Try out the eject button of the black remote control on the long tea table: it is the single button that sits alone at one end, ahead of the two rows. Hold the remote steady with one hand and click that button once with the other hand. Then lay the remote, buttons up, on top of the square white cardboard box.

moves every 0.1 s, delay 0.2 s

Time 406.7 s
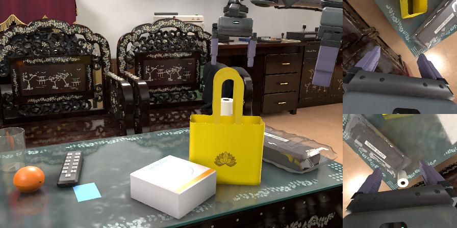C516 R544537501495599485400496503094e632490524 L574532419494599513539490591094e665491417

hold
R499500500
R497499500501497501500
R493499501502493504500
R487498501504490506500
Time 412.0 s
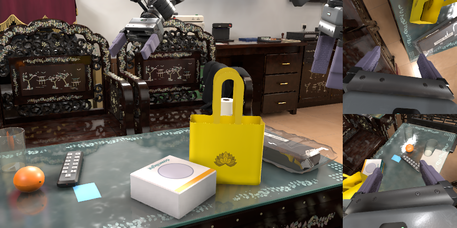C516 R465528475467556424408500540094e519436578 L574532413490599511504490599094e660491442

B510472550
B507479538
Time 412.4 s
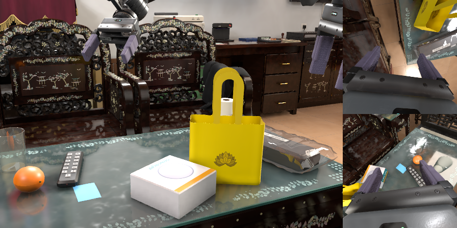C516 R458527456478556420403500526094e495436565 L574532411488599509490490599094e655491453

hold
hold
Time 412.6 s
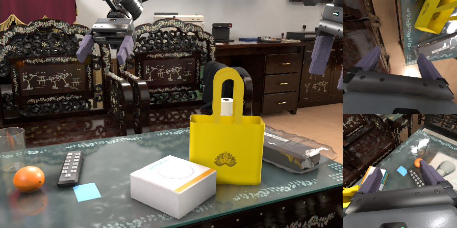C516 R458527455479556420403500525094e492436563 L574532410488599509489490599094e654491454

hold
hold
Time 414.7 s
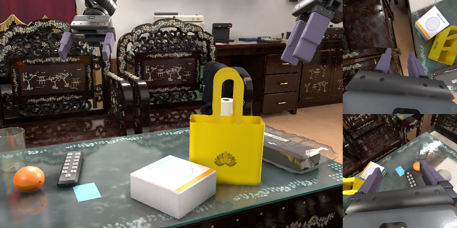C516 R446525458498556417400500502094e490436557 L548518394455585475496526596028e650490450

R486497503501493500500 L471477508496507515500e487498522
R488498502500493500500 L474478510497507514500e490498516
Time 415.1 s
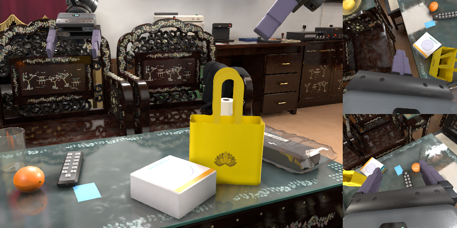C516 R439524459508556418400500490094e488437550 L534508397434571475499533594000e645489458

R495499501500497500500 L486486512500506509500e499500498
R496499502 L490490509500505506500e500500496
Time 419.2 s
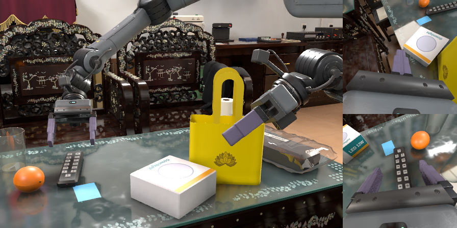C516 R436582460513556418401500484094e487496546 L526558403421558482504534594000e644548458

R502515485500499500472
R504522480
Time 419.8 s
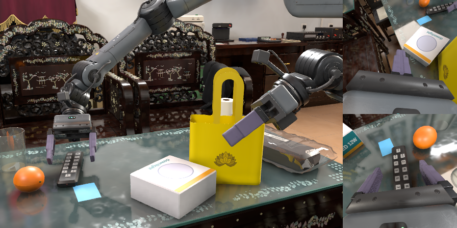C516 R437593451514556418401500483094e488505533 L526559402421558482504535594000e644548457

hold
hold
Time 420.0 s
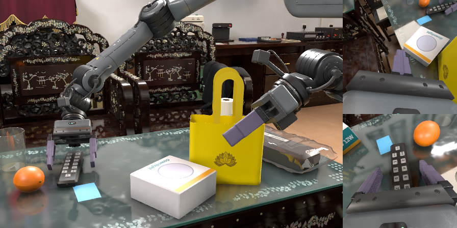C516 R437595451514556419401500483094e489506530 L526559403421558482504535594000e644548458

R500500500500500500460
R500500500500500500460
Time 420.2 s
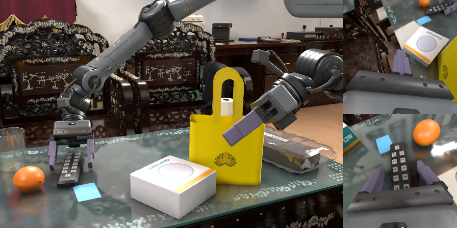C516 R437595451514556419401500483068e489506530 L526559403421558482504535594000e644548458

R500500500500500500460
R501501500500500500490
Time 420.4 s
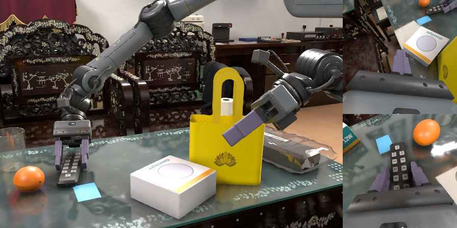C516 R437595451514556419401500483045e489506530 L526559403421558482504535594000e644548458

R501499500500500500490
R501493500500500500490
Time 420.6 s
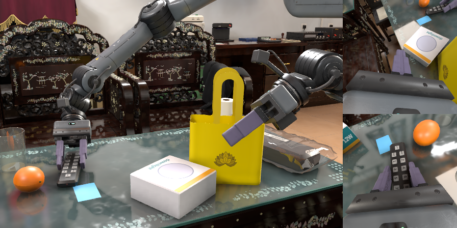C516 R437595451514556419401500483045e489506530 L526559403421558482504535594000e644548458

R503485498
R509476494500498500500
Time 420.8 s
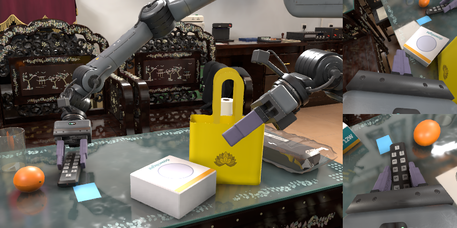C516 R438593451514556419401500483045e489505532 L526559402421558482504535594000e644548458

R516470489499496500500
R526469482499492499500
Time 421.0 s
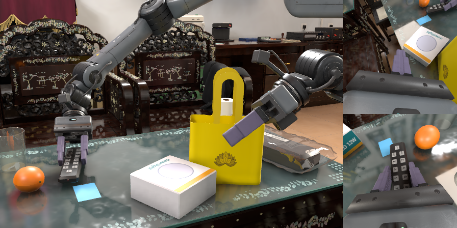C516 R439589450515557419402500482045e487501537 L526559403421558482504534594000e644548458

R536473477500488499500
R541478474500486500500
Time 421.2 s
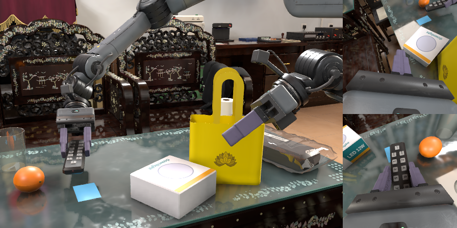C516 R447580445522556420403500474045e486497540 L526559403421558482504534594000e644548458

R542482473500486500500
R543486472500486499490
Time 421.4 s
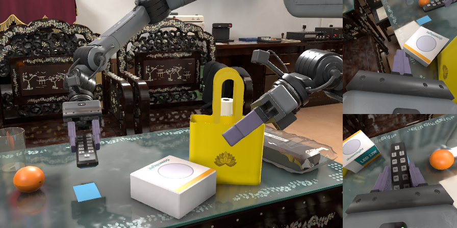C516 R454577441528556422406500467042e485494540 L526559403421558482504534594000e644548458

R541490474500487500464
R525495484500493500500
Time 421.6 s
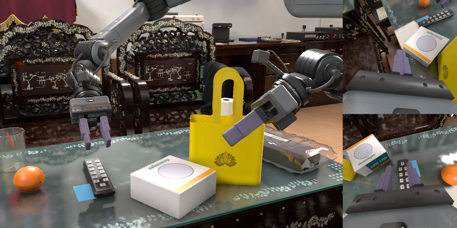C516 R463574435536556425410500457035e484493538 L526559403421558482504534594000e644548458

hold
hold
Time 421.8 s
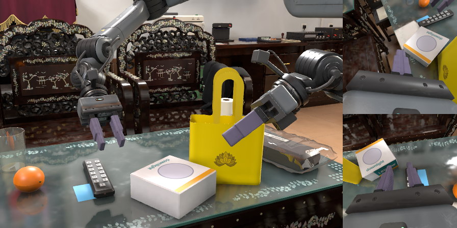C516 R470572431540556428413500451015e483492536 L526559402421558482504535594000e644548458

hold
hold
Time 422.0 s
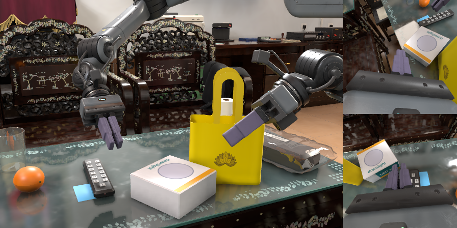C516 R470572431540556428413500452000e483492536 L526559403421558482504534594000e644548458

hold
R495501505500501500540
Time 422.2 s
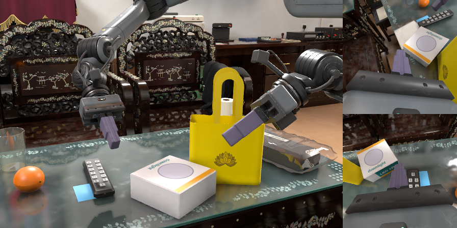C516 R470572431540556428413500451000e483492535 L526559403421558482504535594000e644548458

R488502512500502500540
R480505520500504500540
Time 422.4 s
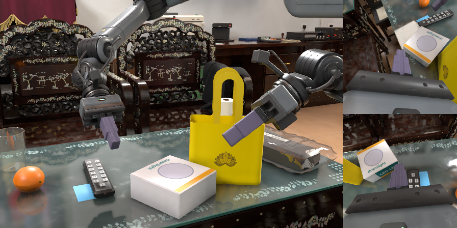C516 R469572432540556427412500452000e483492536 L526559402421558482504535594000e644548458

R475510525500506500540
R475516527500506500540
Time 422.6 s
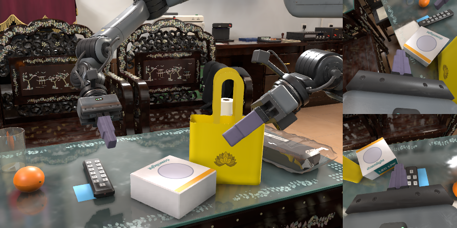C516 R465573436538556426411500454006e484492538 L526559403421558482504535594000e644548458

R477519524500505500540
R482517517500504500540
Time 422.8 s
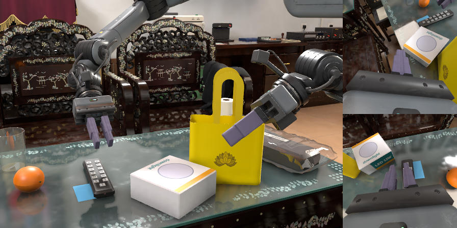C516 R459577442534556425409500459035e484493540 L526559403421558482504534594000e644548458

R488513511500503500540
R494507505500502500530
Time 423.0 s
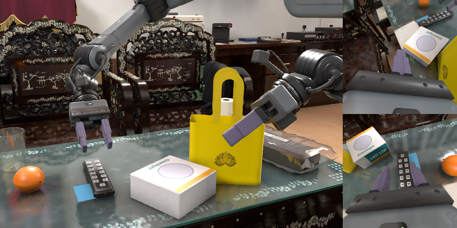C516 R454581446532556424408501462071e485495539 L526559403421558482504534594000e644548458

hold
hold
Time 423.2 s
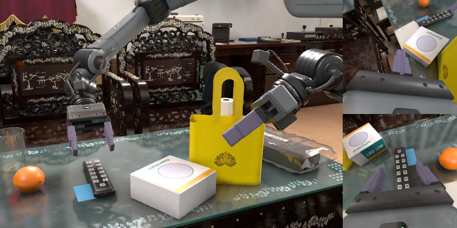C516 R453582447531556423407501463092e485496539 L526559403421558482504534594000e644548458

hold
R503506493500500501500
R506513486500500501472
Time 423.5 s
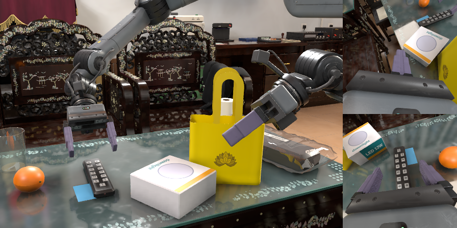C516 R453582447531556423407501463094e485496539 L526559403421558482504535594000e644548458

R508521482
R507525483
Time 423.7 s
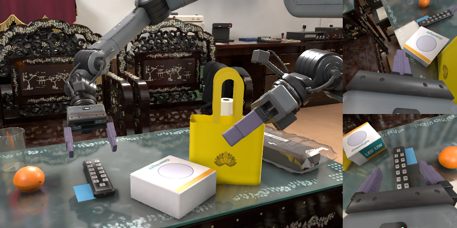C516 R454584445531556423407500463094e486498537 L526559403421558482504534594000e644548458

R504521489
R501514495
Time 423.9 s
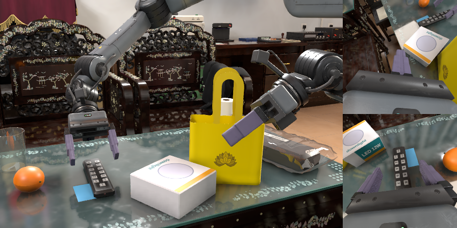C516 R456589441531556423407500463094e487502531 L526559403421558482504535594000e644548458

R500507500
hold
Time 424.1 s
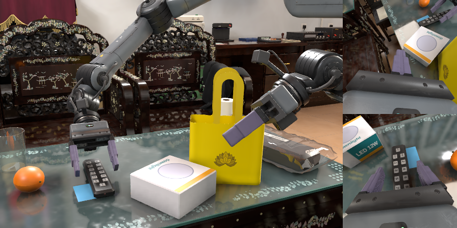C516 R457593439531556423407500463067e488504528 L526559402421559482504535594000e644548458

hold
R500500500499500500460
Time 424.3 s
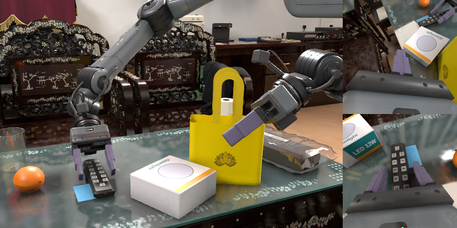C516 R457595439531556423407500463066e488504528 L526559403421558482504535594000e644548458

R500500499499500500460
R500500500500500500460
